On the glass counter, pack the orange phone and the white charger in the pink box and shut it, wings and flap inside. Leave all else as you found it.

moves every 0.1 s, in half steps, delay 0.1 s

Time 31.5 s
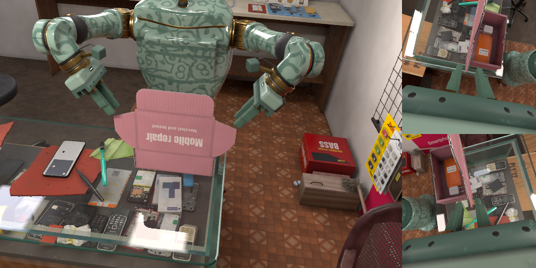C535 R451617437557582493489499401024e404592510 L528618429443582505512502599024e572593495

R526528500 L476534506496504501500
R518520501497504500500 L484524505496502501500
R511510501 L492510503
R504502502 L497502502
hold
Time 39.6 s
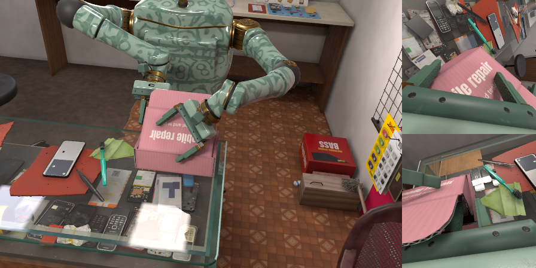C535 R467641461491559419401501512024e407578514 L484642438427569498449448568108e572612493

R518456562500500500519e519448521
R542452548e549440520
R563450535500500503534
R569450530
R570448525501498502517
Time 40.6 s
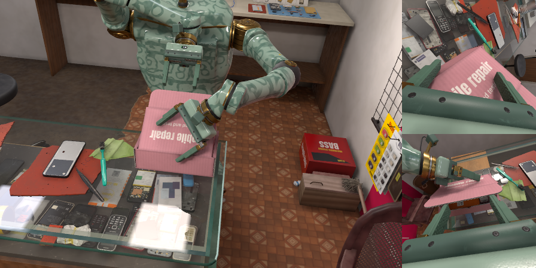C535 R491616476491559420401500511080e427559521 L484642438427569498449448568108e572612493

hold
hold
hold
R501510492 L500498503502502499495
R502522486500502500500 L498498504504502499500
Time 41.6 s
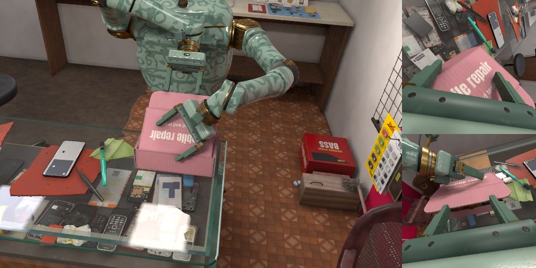C535 R492622474491559419401500511080e430563518 L484642438428569500449447567104e571612493

R499560498
R496554488
R496548478
R494538469
R495528464 L498498507503500500504
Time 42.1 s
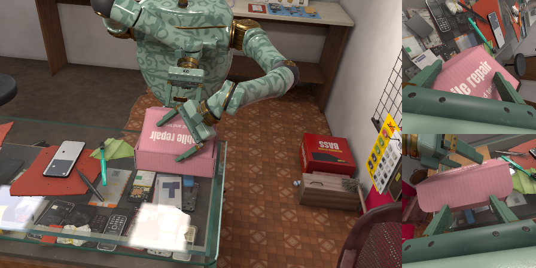C535 R492636473491559420401500511080e433570514 L484642438428569500449447568104e571612493

R495516461 L501500507506500501500
R495504461 L505504506507500499500
R496500468
R496500475 L502506506
R496504485e503500500 L502508506493500498500
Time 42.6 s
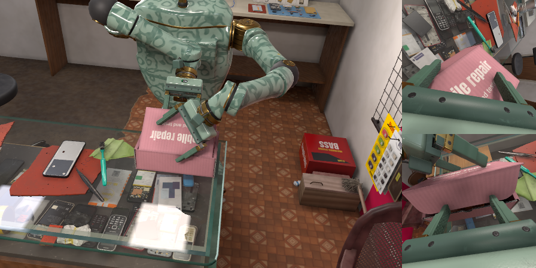C535 R491639464491559420401500511080e431574512 L484642438427568502450445567108e571612493

R498512497e508492504 L501512507483500501500
R498512501e511492504 L502512509478500502500
R500512503e511492504 L502512506480500500500
R498508501 L502512506484500499500
R498504501 L501512504487500500500
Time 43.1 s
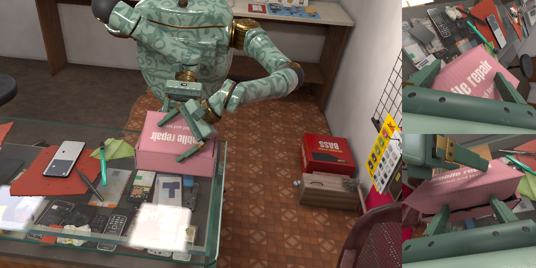C535 R491642464491559420401500511080e433573512 L485643439426567490450456575108e576614495

hold
R499500498
hold
hold
hold
R499494506 L500512500497500500500
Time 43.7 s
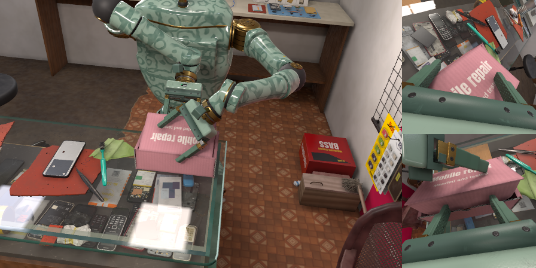C535 R491642464491559420401500511080e434573512 L485644439426566487451459577108e578615496

R501488514 L500516497492500499500
R501482524 L499518496487500500500
R503478533 L500518497483500501500
R504476538 L500518497481500502500
R504478538 L500516497483500501500
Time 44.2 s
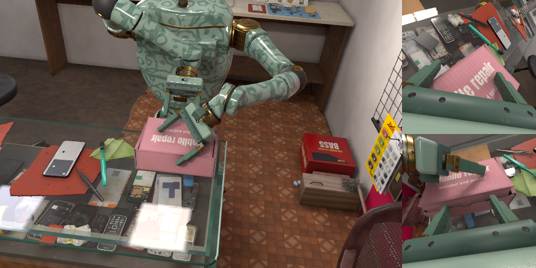C535 R491639469491559420401500511080e434570514 L484647438425564482451465580108e579618497

R503482530 L500512497487500500500
R503486523 L500510500490500500500
R501492512
L500506500
hold
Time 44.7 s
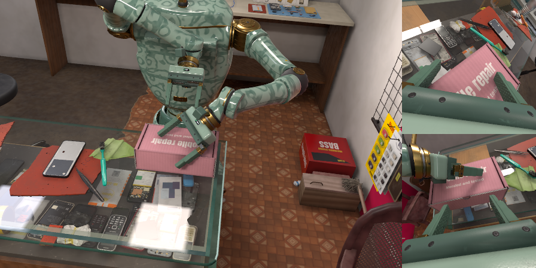C535 R492635476491559419401500511080e435566516 L484649438424561475451473583108e581620498

hold
hold
hold
R488484507 L501486494
R474466512 L506466488
R461448518 L522444493
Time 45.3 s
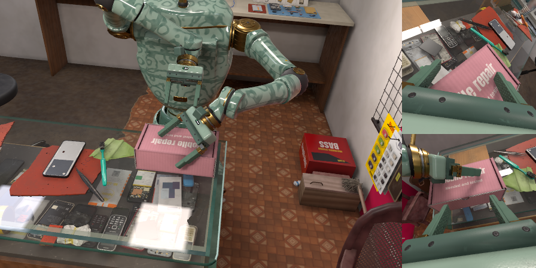C535 R491633477491559420401500511080e434565517 L485647437425561476451473583108e581620498

R453440521 L542438503
R459448519 L555434508
R468460514 L556438510
R483478508 L556438510
R495492504 L554438511
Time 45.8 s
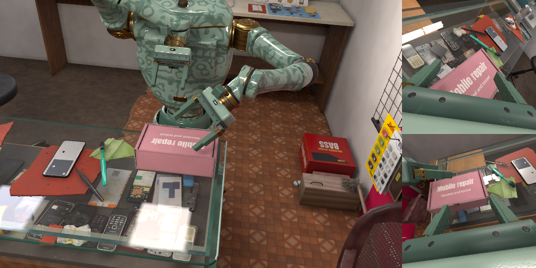C535 R480620481491559419401500511080e421557523 L497631437425561475451474583108e588612500

L547450509
L535462506
L518480504
hold
hold
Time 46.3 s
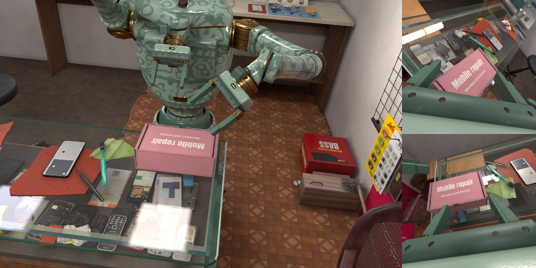C535 R480620481491559420401500511080e420557524 L506621439425561475451474583108e594607504

hold
hold
hold
L500498500
hold
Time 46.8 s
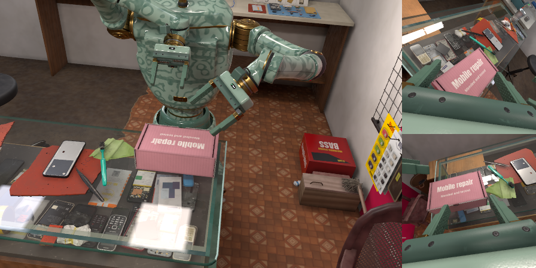C535 R480620481491559420401500511080e420557524 L506621439425561475451473583108e594607504

hold
hold
hold
hold
hold
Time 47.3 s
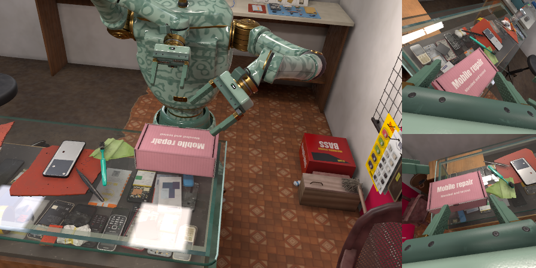C535 R480620481491559420401500511080e420557524 L506621439425561475451473583108e594607504

done
